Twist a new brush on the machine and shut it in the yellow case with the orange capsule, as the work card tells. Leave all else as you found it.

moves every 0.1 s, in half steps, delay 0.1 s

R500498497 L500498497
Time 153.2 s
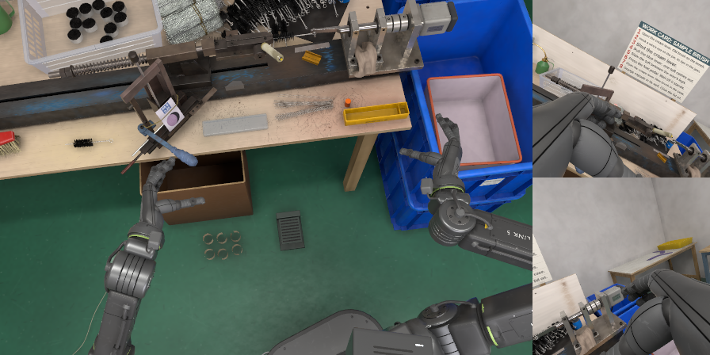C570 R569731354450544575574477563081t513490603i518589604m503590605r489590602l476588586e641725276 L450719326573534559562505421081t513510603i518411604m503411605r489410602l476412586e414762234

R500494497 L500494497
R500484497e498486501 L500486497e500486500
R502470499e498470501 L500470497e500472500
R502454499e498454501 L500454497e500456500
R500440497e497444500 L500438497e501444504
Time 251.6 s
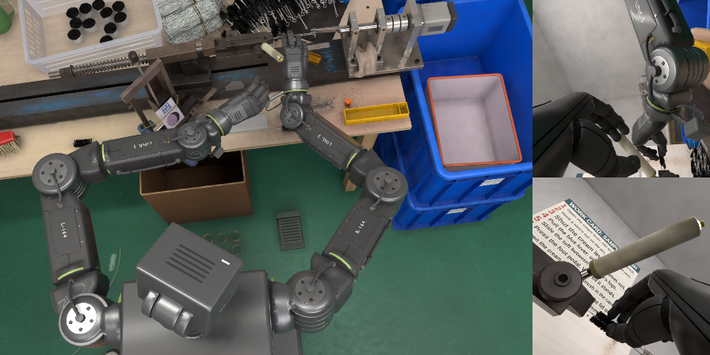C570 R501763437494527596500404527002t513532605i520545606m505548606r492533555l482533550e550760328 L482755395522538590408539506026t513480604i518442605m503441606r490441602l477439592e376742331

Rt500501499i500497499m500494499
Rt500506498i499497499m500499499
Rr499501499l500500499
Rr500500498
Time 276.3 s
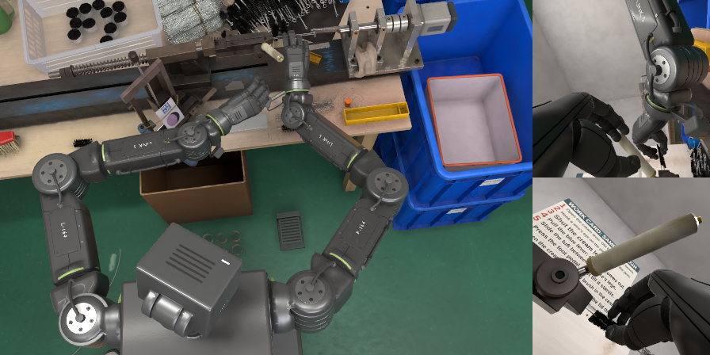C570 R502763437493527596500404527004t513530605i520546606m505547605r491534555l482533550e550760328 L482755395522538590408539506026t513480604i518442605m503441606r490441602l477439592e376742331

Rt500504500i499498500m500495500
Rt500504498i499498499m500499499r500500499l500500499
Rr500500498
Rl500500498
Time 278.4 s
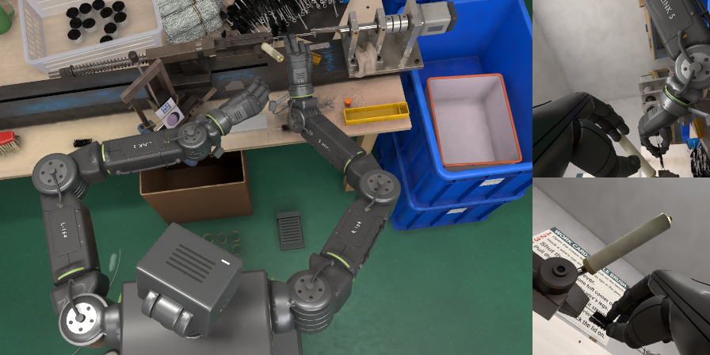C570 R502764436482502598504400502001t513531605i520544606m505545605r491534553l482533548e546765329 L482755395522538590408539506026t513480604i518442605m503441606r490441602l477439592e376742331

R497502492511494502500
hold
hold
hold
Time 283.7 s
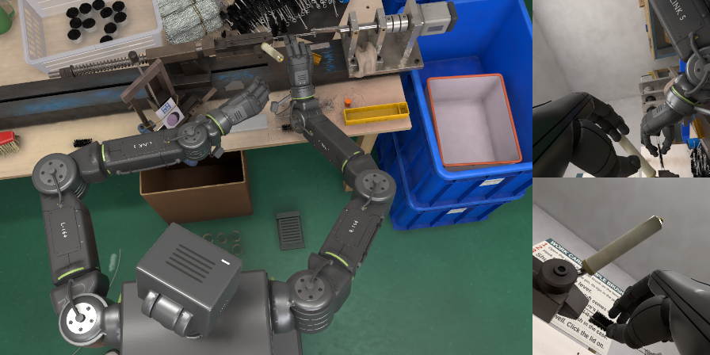C570 R502764436479497598505400497005t512530605i520548606m505548606r492534555l482533550e545766329 L482755395522538590408539506026t513480604i518442605m503441606r490441602l477439592e376742331

hold
hold
hold
hold
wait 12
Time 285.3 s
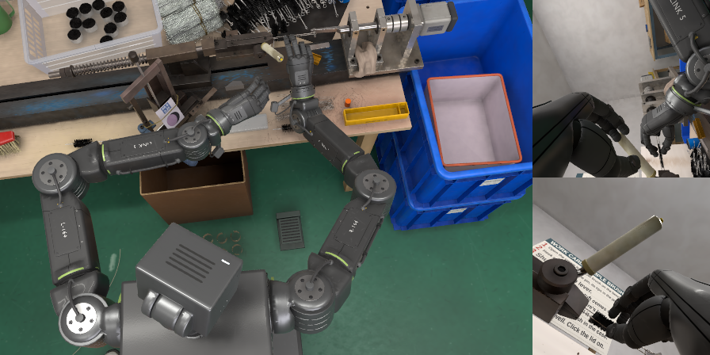C570 R502764436479497598505400497005t512530605i520548606m505548606r492534555l482533550e545766329 L482755395522538590408539506026t513480604i518442605m503441606r490441602l477439592e376742331

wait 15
R496500495
hold
hold
R498500494
hold
hold
hold
Rt500499500i500502500m500502500
Rt500493500i500507500m500507500
Rt500492500i500508500m500508500
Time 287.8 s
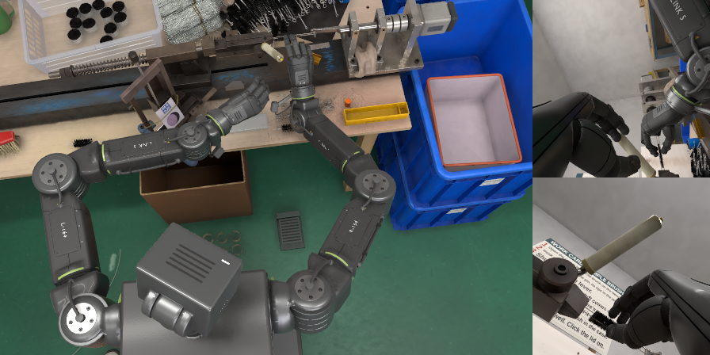C570 R502764436479497598505400497009t512529605i520550606m505550605r492534555l482533550e545766329 L482755395522538590408539506026t513480604i518442605m503441606r490441602l477439592e376742331

hold
Rm500503500
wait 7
R497500492
R498500487
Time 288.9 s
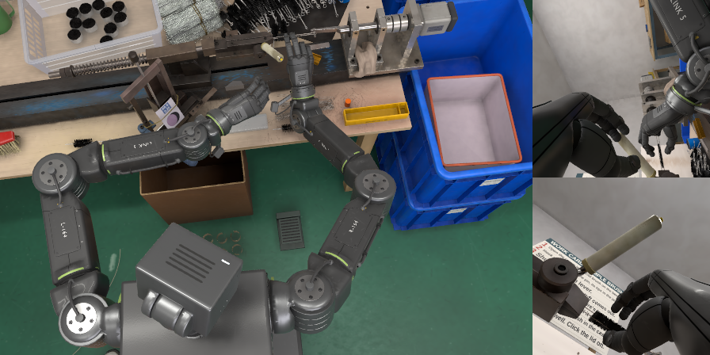C570 R502764436479497598505400497022t512522605i520556606m506556605r492534555l482533550e545766329 L482755395522538590408539506026t513480604i518442605m503441606r490441602l477439592e376742331

R499500478
R502498462
R503498446
R504498440e524500482
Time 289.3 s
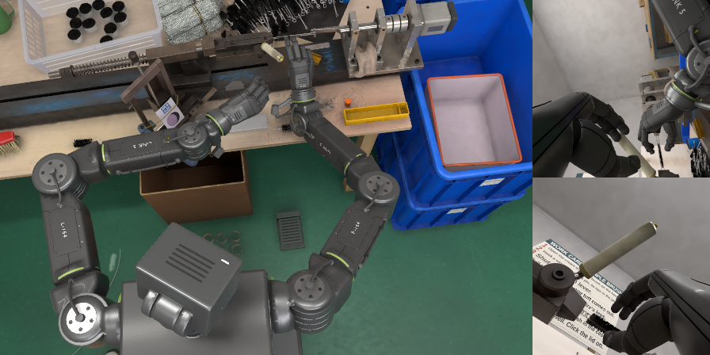C570 R503765432480497598505400498022t512522605i520556606m506556605r492534555l482533550e549766327 L481755395522538590408540506026t513480604i518442605m503441606r490441602l477439592e376742331

R502500444
R500500463
R499500478
hold
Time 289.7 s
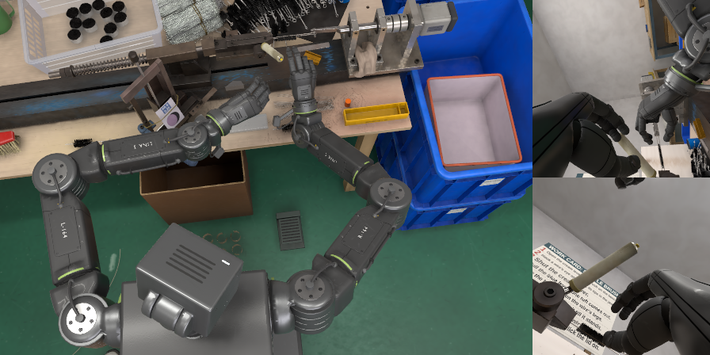C570 R503764425480497598505400498022t512522605i520556606m506556605r492534555l482533550e553765324 L482755395522538590408539506026t513480604i518442605m503441606r490441602l477439592e376742331

hold
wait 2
Re484528502
R495500496e480550492
R495500496e477566485
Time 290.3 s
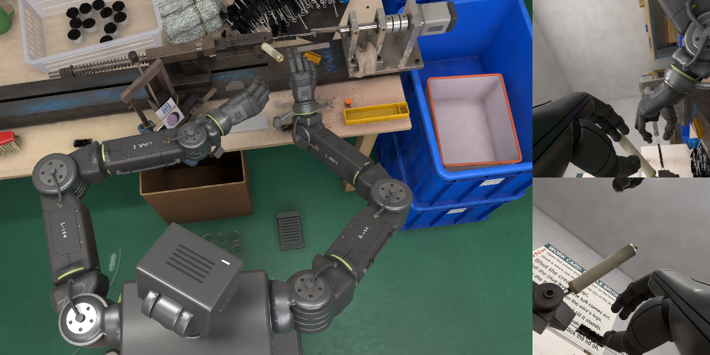C570 R503764425479497598505400498022t512522605i520556606m506556605r492534555l482533550e553768322 L482755395522538590408539506026t513480604i518442605m503441606r490441602l477439592e376742331

R496500495e473572483
Re467572482
Re463572482
Re457570484
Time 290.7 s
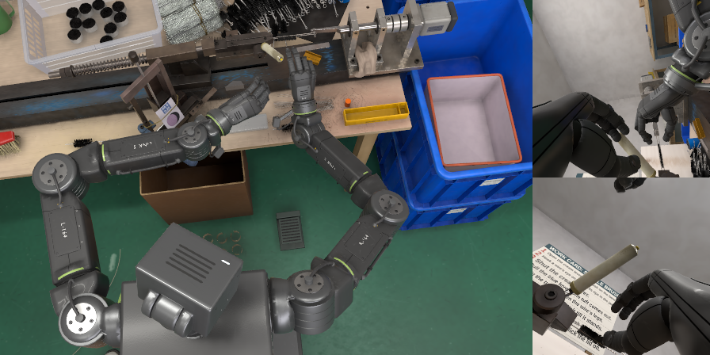C570 R503764425479497598504400498022t512522605i520556606m506556605r492534555l482533550e551779318 L482755395522538590408539506026t513480604i518442605m503441606r490441602l477439592e376742331

R498500494e452566485
Rt500503500i500498500m500498500e448562486
R501500484496502498500t500507500i500494500m500494500e463550482 L496500481500504500500
R503502470490502497500i500494500 L495500459497508500500
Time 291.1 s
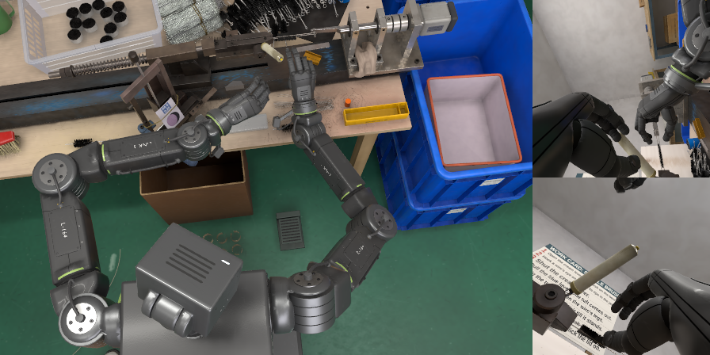C570 R503764425479497598504400498020t512524605i520555606m506555605r492534555l482533550e544790313 L482755395522538590408539506026t513480604i518442605m503441606r490441602l477439592e375742331

R508504450478502494500t500507500i500493500m500494500 L493500429494518499500
R510504431469500491500t500506500i500493500m500494500 L492500400490524500500
R517502417465498488500t500506500i500493500m500494500e537520429 L491500378488532501500
R519500410463496487500t500506499i500493499m500494499e559496431 L490500367488534501500
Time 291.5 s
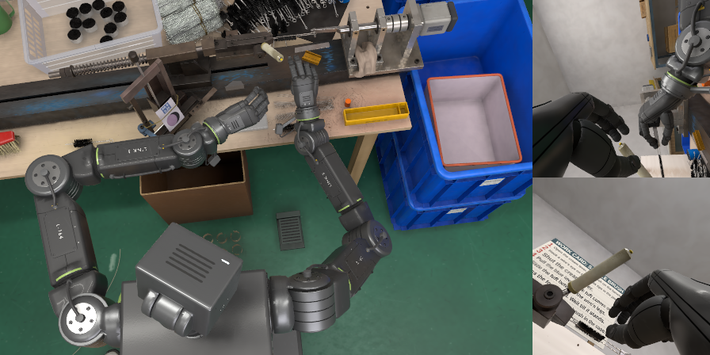C570 R505766418480510597501401511003t512532605i520547606m506548606r492534555l482533550e547797303 L481754384530540586409540513026t513480604i518442605m503441606r490441602l477439592e369741329

R532502408466494487500i500496499m500498499e593458433 L489502365487534499500
R544500407469494488500t502517493i498491496m499492496r500500499l500500499e611426432 L489502365487534499500
R562498404475492489500t504528485i496486493m498487492r500500497l500500498 L489502365487536499500
R575494402479490491500t502519492i497491496m499492496l501500498 L491502364487536499500
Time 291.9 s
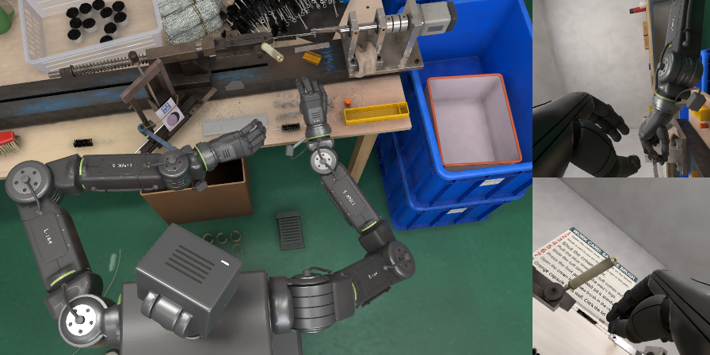C570 R512768403479530593494405529000t512538604i520542605m505543604r492534555l482533550e564786290 L481754363545545577413541527026t513480604i518442605m503441606r490441602l477439592e362738325

R582492402483488493500t501507498i499496499m499497499l501500498 L491502378488532501500
R585488399485488493500t501500500i500499500m499501501r500500498l501500498 L492502400490526500500
R588490400485488493500r500500498l500500498 L494502433493518500500
R591492400485488493500t501501499i500498499r500500498 L495502462
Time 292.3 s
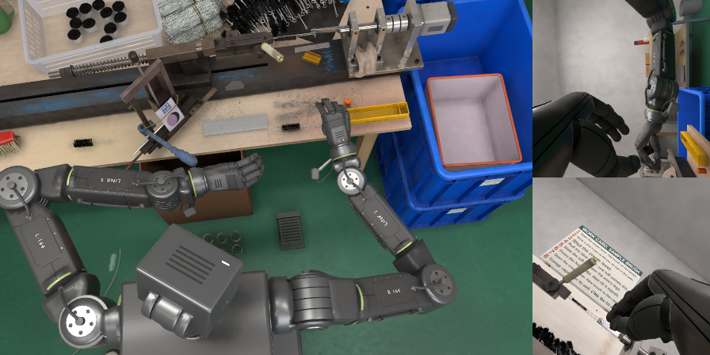C570 R525768388474540588488408538000t512538604i520543606m505543605r492534552l483533547e576774271 L480754344557549566418543539026t513480604i518442605m503441606r490441602l477439592e358737322

R592494402484488494500m500499499r500501499l500501499
R594496401484490494500
R594494401484490494500t501503499l500501500e463538408
R594494401484490494500m500499500e459542426
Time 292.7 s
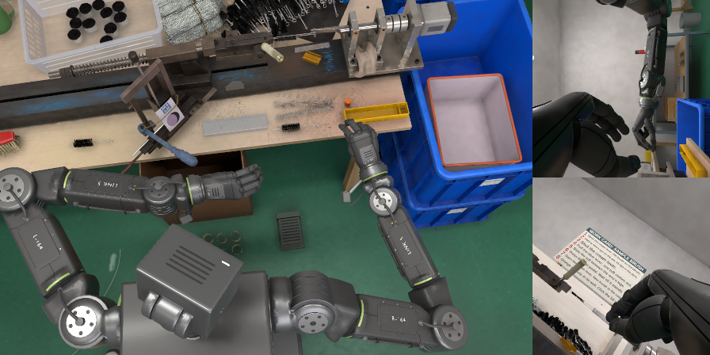C570 R539767372468549582482413545000t513537604i521542605m505543605r492535551l482534546e574774250 L480754341559550563420544541026t513480604i518442605m503441606r490441602l477439592e357737322

R585496412484490494500e463540448
R570498425488492497500e472530471
R547500449e485520493 L498502497
R526500471494498499500e497512510
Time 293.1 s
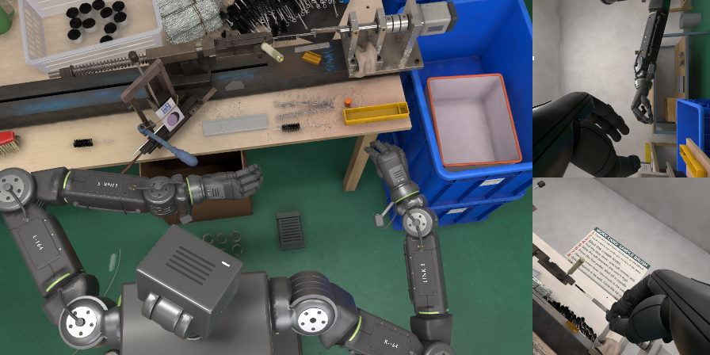C570 R552767359466556576477417551000t513538604i521542605m505543605r492535551l482534546e568778239 L480754341559550563420544541026t513480604i518442605m503441606r490441602l477439592e357737322

Re505508521
hold
Rm500498499
hold
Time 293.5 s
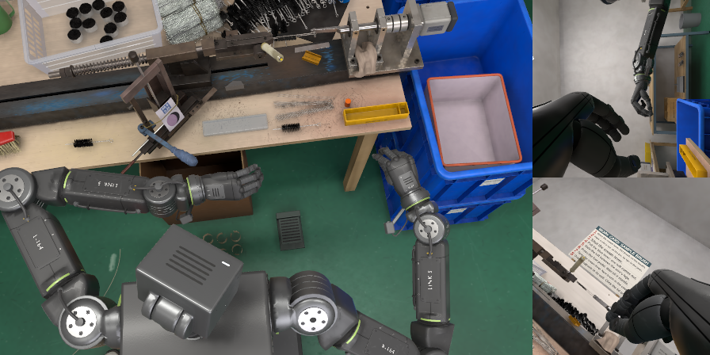C570 R554767357466557574476418552000t513538604i521542605m505543605r492535551l482534546e567779239 L480754341559550563420544541026t513480604i518442605m503441606r490441602l477439592e357737322

B498501500
B490505500
L496500495 B476511500
B461517500
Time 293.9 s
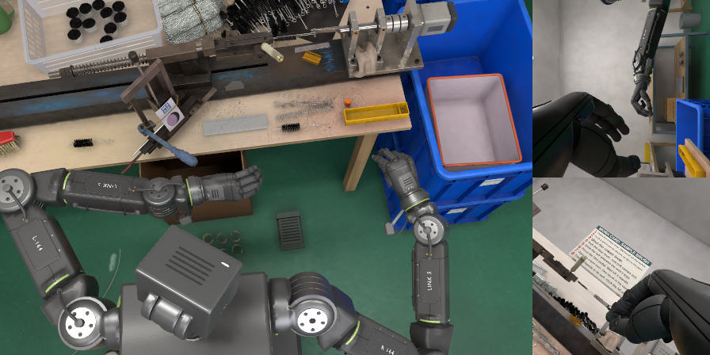C570 R552767354465558574476418552000t513538604i521542605m505543605r492535551l482534546e566779235 L478755338559551563419544540026t513480604i518442605m503441606r490441602l477439592e356737317

R496494488503500500500 B450523498
R496496491 B446526496
B450524498
B461518501
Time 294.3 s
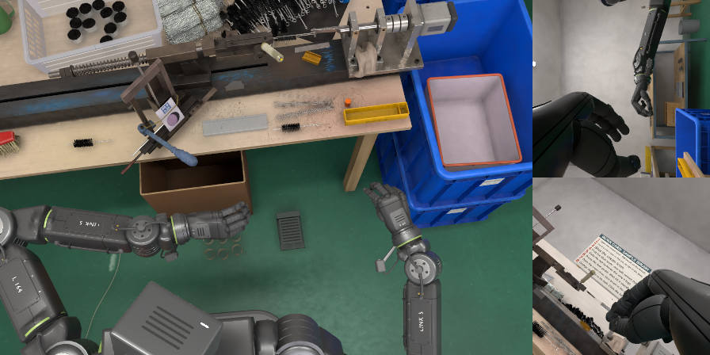C570 R545766330466557575476418551000t513538604i521542605m505543605r492535551l482534546e558779213 L470754314559550563420543541026t513480604i518442605m503441606r490441602l477439592e348736296

B475511502
hold
hold
hold
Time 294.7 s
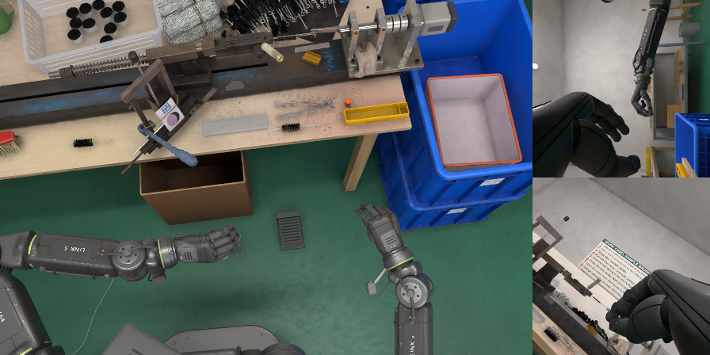C570 R543767325465557575476418552000t513538604i521542605m505543605r492535551l482534546e556779207 L468755309559551563420544540026t513480604i518442605m503441606r490441602l477439592e347736290

hold
hold
hold
hold
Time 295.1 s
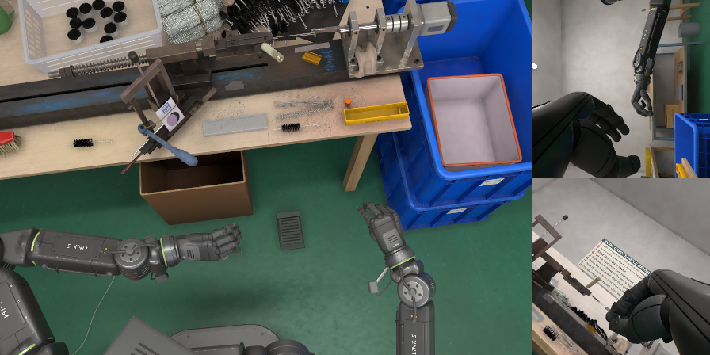C570 R542767325466557575476418552000t513538604i521542605m505543605r492535551l482534546e555779207 L468754309559550563420544541026t513480604i518442605m503441606r490441602l477439592e346736290

hold
hold
hold
hold
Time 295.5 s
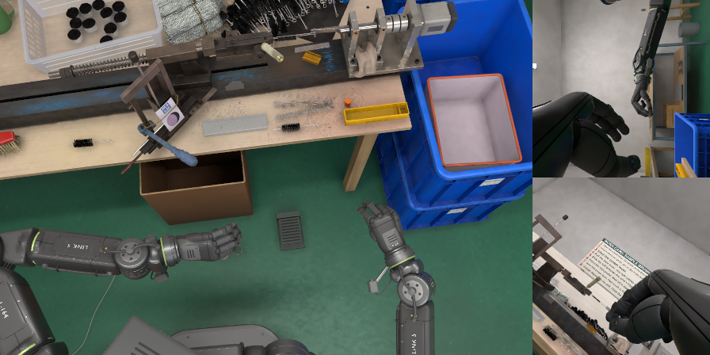C570 R542767325465557575476418552000t513538604i521542605m505543605r492535551l482534546e555779207 L468754309559550563420544541026t513480604i518442605m503441606r490441602l477439592e346736290

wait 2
R496500498
R491504501500500503500
R485510511500502507500
R478520521501502512500
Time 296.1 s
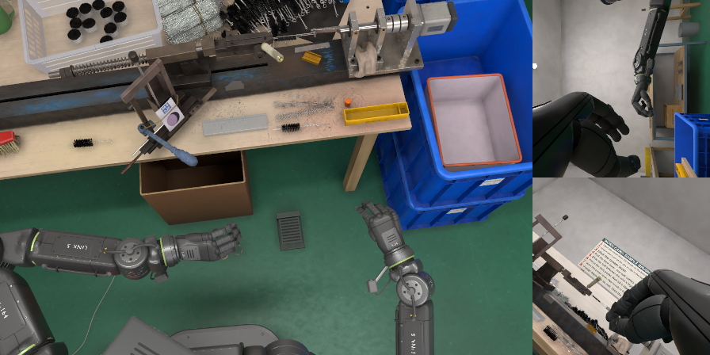C570 R542767326465557575477418552000t513538604i521542605m505543605r492535551l482534546e556779207 L468754309559550563420544541026t513480604i518442605m503441606r490441602l477439592e346736290

R469532532500504517500
R459542542498504521500
R446554551496506525500
R435566557493508527500
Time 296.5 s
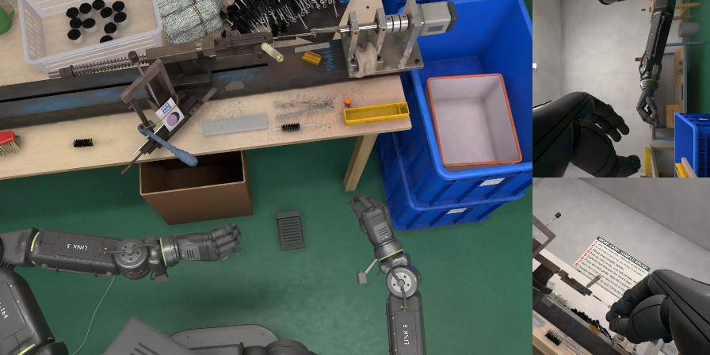C570 R536773332460553575488416553000t513538604i521542605m505543605r492535551l482534546e556782212 L468754309559550563420544541026t513480604i518442605m503441606r490441602l477439592e346736290

R422576559488510528500
R412588559485510528500
R401600554481510526500
R393610547478512521500
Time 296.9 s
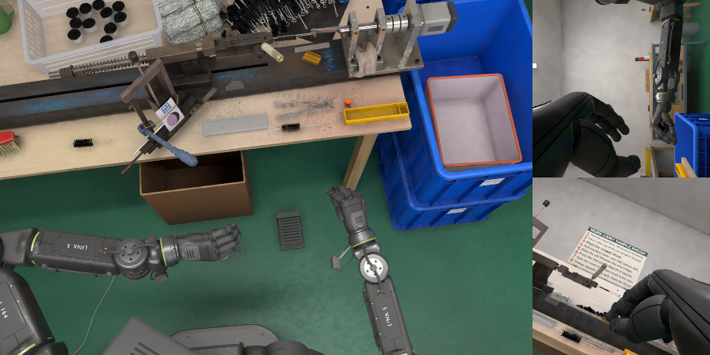C570 R523787343456551574504419559000t513538604i521542605m505543605r492535551l482534546e556786222 L468754309559550563420543541026t513480604i518442605m503441606r490441602l477439592e346736290

R387620534474514516500
R388628519470514509500
R392634504468514501500e490518586
R402636487467514495500e492508585
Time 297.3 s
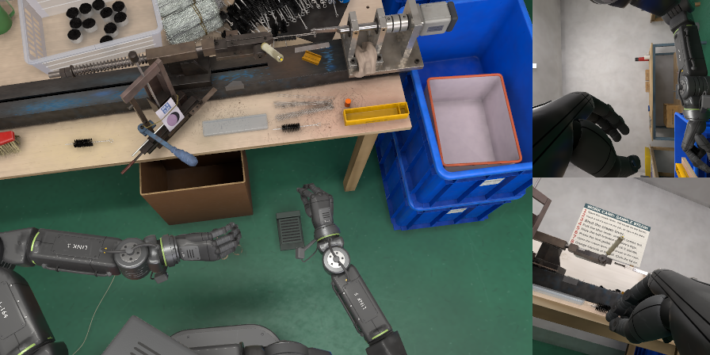C570 R505807348457558569515429569000t513538604i521542605m505543605r492535551l482534546e555789233 L468754309559550563420543541026t513480604i518442605m503441606r490441602l477439592e346736290

R417638471466514487500e494502581
R436636455469514481500e496496574
R456630445470514475500e497492568
R474620437473514470500e498488563
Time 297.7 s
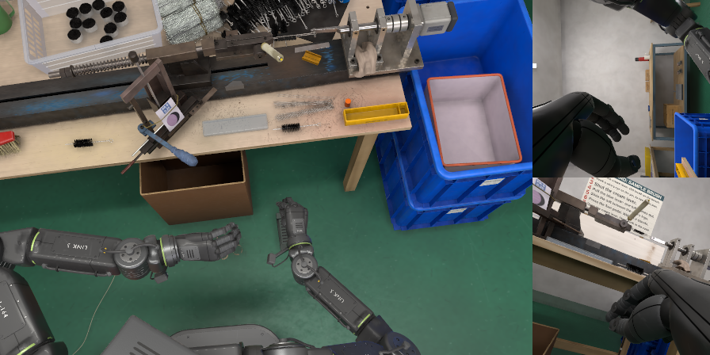C570 R494829342468572561516441579000t513538604i521542605m505543605r492535551l482534546e555789244 L468754309559550563420544541026t513480604i518442605m503441606r490441602l477439592e346736290

R494610433475514466500e499486557
R510598431478512466500e501486549
R521582433481512467500e502484543
R529568437484510467500e501484536
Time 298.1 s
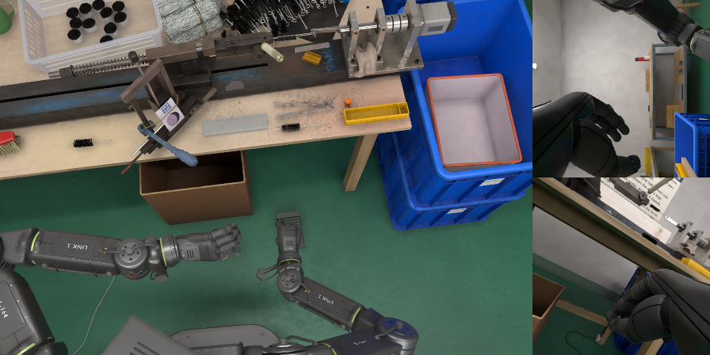C570 R495846332486583554512448584000t513538604i521542605m505543605r492535551l482534546e555787251 L468754309559550563420544541026t513480604i518442605m503441606r490441602l477439592e346736290

R530554446488508469500e501486532
R528542457491506474500e501488526
R523530466493504480500e501492522
R516518478496504488500e501494514
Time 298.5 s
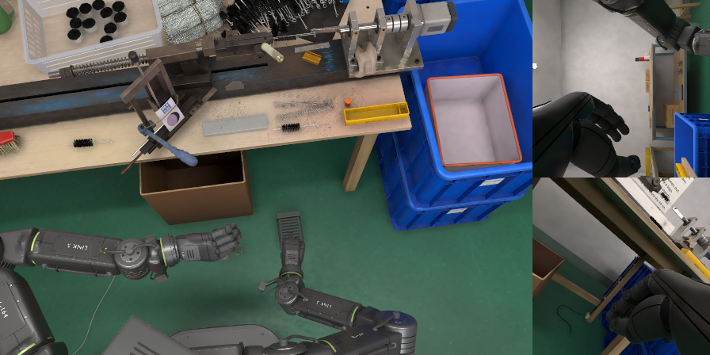C570 R501853324501587549508451587000t513538604i521542605m505543605r492535551l482534546e555785255 L468754309559550563420544541026t513480604i518442605m503441606r490441602l477439592e346736290

R508510487
hold
R499502496499500498500
hold
R498500497
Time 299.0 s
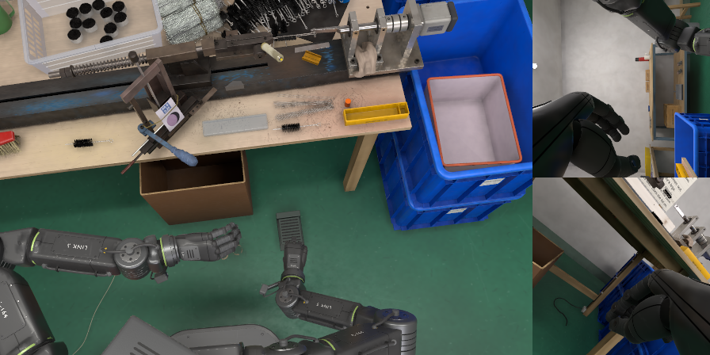C570 R502855323504588548508452587000t513538604i521542605m505543605r492535551l482534546e555785255 L468754309559550563420544541026t513480604i518442605m503441606r490441602l477439592e346736290

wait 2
R498506497 L498506497
R498512497e497512507 L498514497e524510517
R498522497e499522506 L498522497e526518516
R499530498e500532507 L498532497e526528516
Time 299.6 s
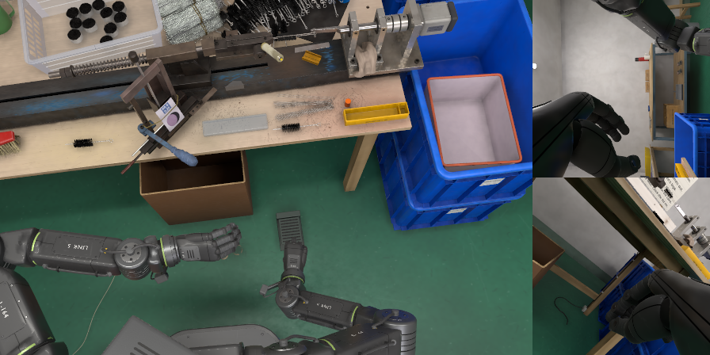C570 R502856323504588548508452587000t513538604i521542605m505543605r492535551l482534546e555786255 L468756309559550563420544541026t513480604i518442605m503441606r490441602l477439592e346738290

R499538498e499540506 L498540497e524534517
R497546500e499546506 L498548497e524544517
R496554498e496554505 L496556495e524552517
R496562498e495560506 L498564497e524560517
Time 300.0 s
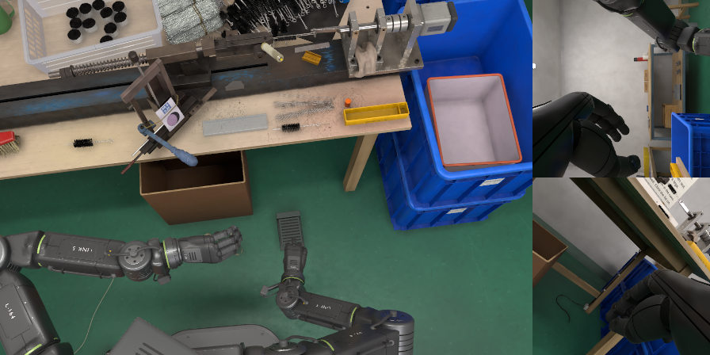C570 R502863323504588548508452587000t513538604i521542605m505543605r492535551l482534546e555793255 L468763309559550563420544541026t513480604i518442605m503441606r490441602l477439592e346745290

R498570497e494564505 L498570497e524566517
R499566498e495562506 L498566497e524562517
R499562498e496560505 L498564497e523560515
R499558498e499556506 L498558497e523554515
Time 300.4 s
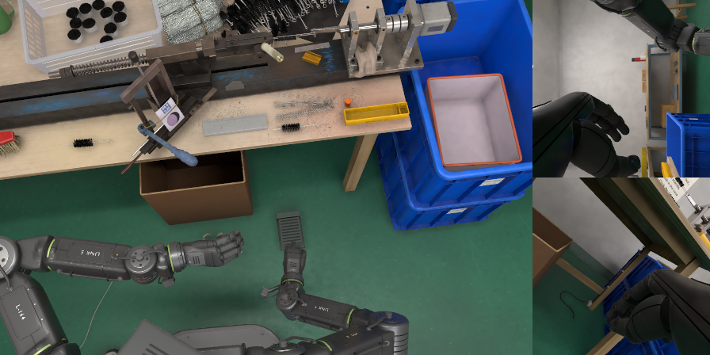C570 R502874323504588548508452587000t513538604i521542605m505543605r492535551l482534546e555803255 L468773309559550563420544541026t513480604i518442605m503441606r490441602l477439592e346756290

R499556498e499556506 L498558497e523554515
R498556497e499556506 L498556497e523552515
R498556497e498558504 L498558497e523554515
R498558497i499497499e498558504 L498560497e522554514
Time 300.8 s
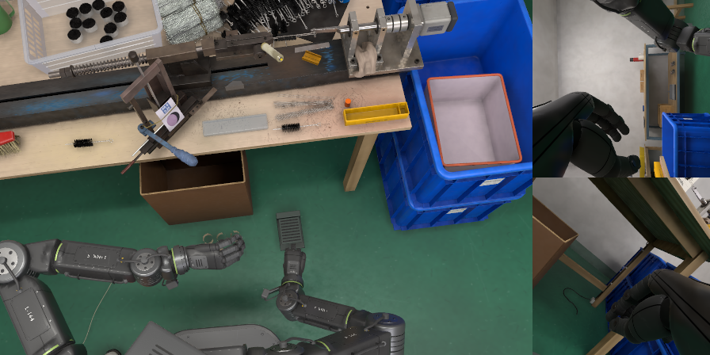C570 R502883323504588548508452587000t513538604i521542605m505543605r492535551l482534546e555812255 L468782309559550563420544541026t513480604i518442605m503441606r490441602l477439592e347765290

R499556498e498558504 L498558497e522554514
R499558498e496558505 L498558497e522554514
R499556498e496556505 L498556497e522552514
R499556498e496556505 L498556497e522552514
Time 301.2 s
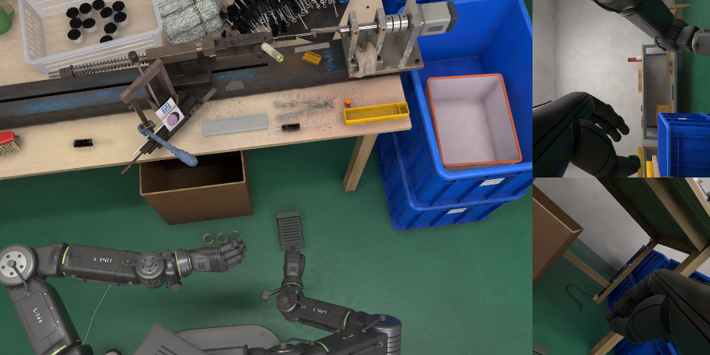C570 R502892323504588548508452587000t513537604i521542605m505543605r492535551l482534546e555821255 L468792309559550563420544541026t513480604i518442605m503441606r490441602l477439592e347774290

R499554498e498556504 L498556497e522552514
R499554498e499556506 L498556497e522552514
R499558498e498558504 L498558497e522554514
R499558498e496558505 L498558497e522554514
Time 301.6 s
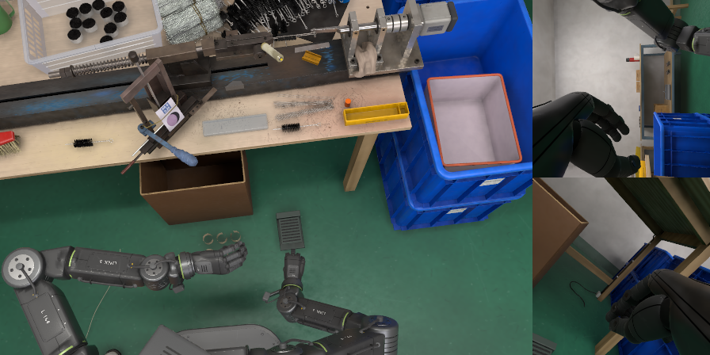C570 R502901323504588548508452587000t513537604i521542605m505543605r492535551l482534546e555830255 L468800309559550563420544541026t513480604i518442605m503441606r490441602l477439592e347783290

R499556498e496558505 L498558497e522554514
R499554498i499498500e498556504 L498556497e521552512
R499554498e498556504 L499554498e521550512
R499554498e498556504 L499554498e521550512
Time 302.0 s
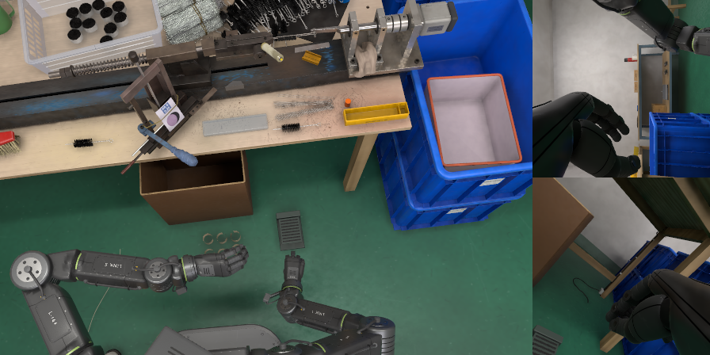C570 R502910323504588548508452587000t513537604i521542606m505543605r492535551l482534546e555839255 L468809309559550563420544541026t513480604i518442605m503441606r490441602l477439592e347792290

R499556498e498558504 L499558498e519554513
R499558498e496560505 L498560497e519558513
R499558498e498560504 L498560497e519556513
R499558498e497560502 L498558497e519556513
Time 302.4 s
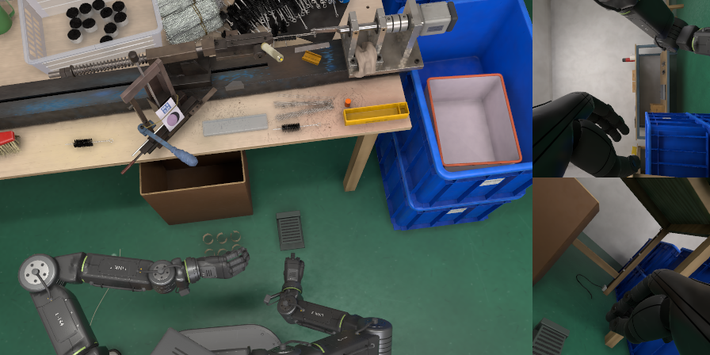C570 R502919323504588548508452587000t513537604i521542606m505543605r492535551l482534546e555848255 L468819309559550563420544541026t513480604i518442605m503441606r490441602l477439592e347801290

R499554498e497558502 L498556497e518552512
R499554498e497558502 L498556497e518552512
R498556497e496558505 L498556497e518552512
R499556498e496558505 L499558498e518552512
